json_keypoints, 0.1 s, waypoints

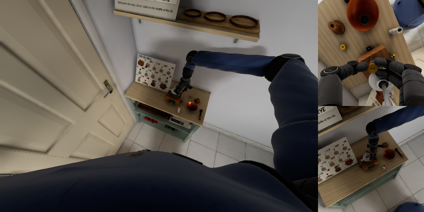R 774 -122 134, 0 1 -100, -63 78 1, 14, tips 0 -18 157, 15 16 158, -15 21 159. Base. Camera 126 3 930, 51 7 -86, 13 -99 0
{"arm": {"points": [773.2, -123.0, 254.0, 784.2, -134.7, 133.9, 763.1, -108.4, 134.2], "thumb": [0.0, -17.7, 157.4], "index": [15.2, 15.9, 157.9], "middle": [-15.2, 21.1, 159.4]}, "base": [0.0, 0.0, 0.000]}

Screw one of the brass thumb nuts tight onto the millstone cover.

{"arm": {"points": [775.1, -120.9, 254.4, 781.2, -128.2, 134.3, 769.6, -111.0, 134.5], "thumb": [0.0, -1.6, 148.3], "index": [15.2, 8.4, 154.4], "middle": [-15.2, 2.4, 151.5]}, "base": [-0.1, 0.2, 0.001]}
